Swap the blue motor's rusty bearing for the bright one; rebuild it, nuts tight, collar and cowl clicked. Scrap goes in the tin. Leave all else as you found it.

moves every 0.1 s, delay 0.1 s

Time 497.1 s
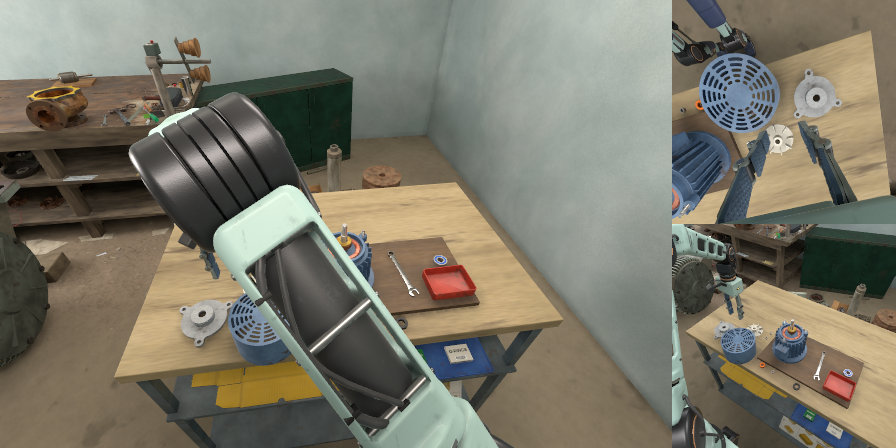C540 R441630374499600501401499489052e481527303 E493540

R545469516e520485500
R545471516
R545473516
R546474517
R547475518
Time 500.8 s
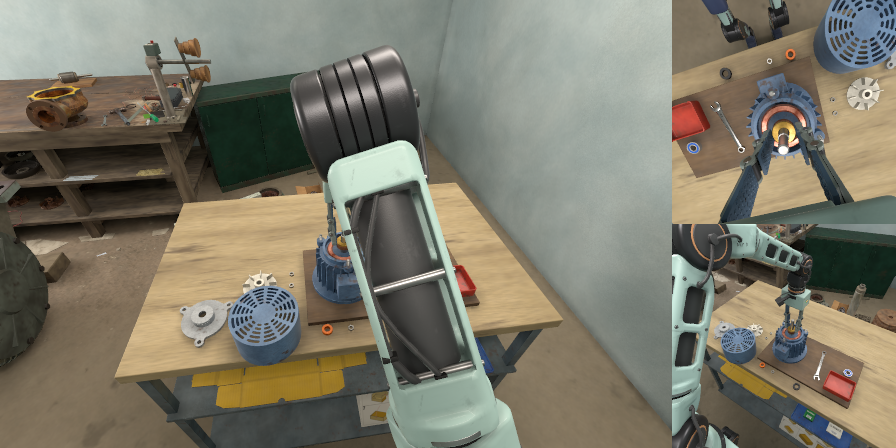C540 R503629397500600500401500489038e503524317 E493540

hold
R500489500
R500477500
R500464500
R500460498
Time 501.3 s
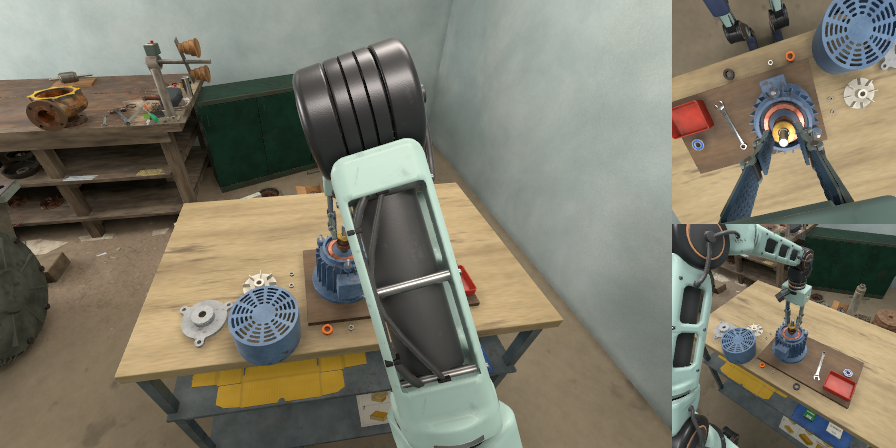C540 R503620397500600500401500489038e504521314 E493540

R505469489
R511485478
R518504466
R522517459
R522528458e508486477
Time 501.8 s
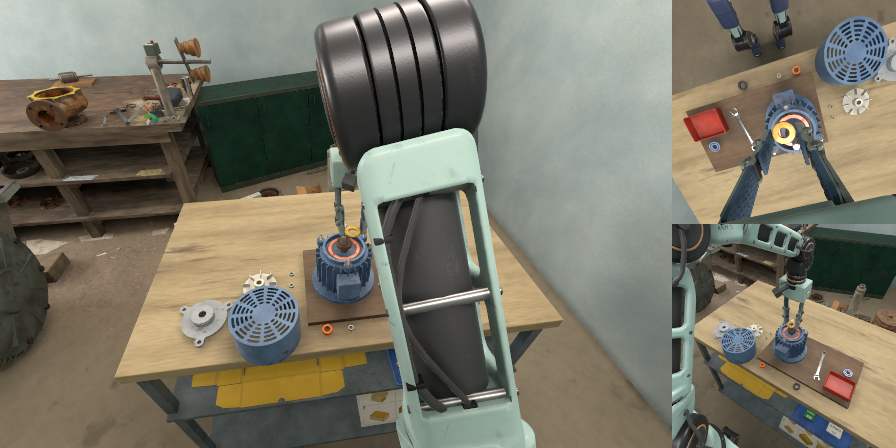C540 R510616383500600500401500489038e510512302 E493540

R519534462
R517540466
R516543470
R513546474
R511550478
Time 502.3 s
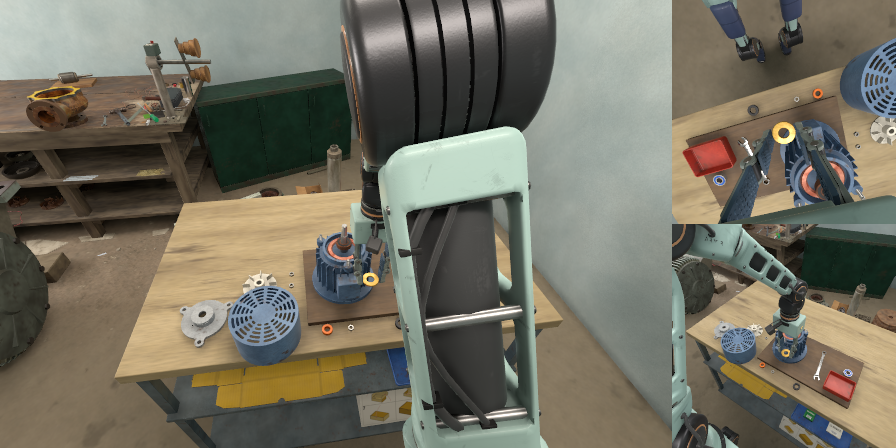C540 R519638366500600500401500489038e512511300 E493540

R508552483
R507553487
R504548492
R502541496
R501529498
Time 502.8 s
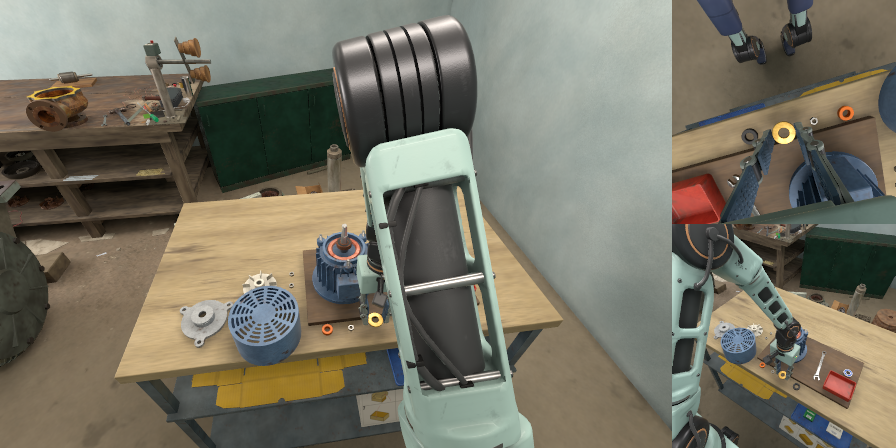C540 R522665360500600499401500489038e511520316 E493540

R501518499
R500508500
R499503500
hold
hold
